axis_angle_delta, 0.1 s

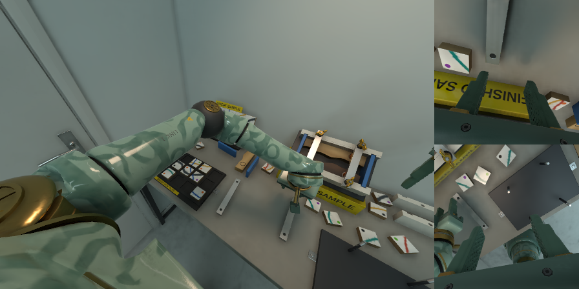R 478 -194 307, 0 1 -100, -39 -92 0, 64. L 553 2 63, 43 -3 -90, 5 100 -1, 50. Base. Head 36 39. Camera 129 49 546, 63 45 -63, 58 -81 0

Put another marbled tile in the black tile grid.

left position: 1.3 -5.2 -0.4; rotation: -0.16 -0.96 -0.23 2.1
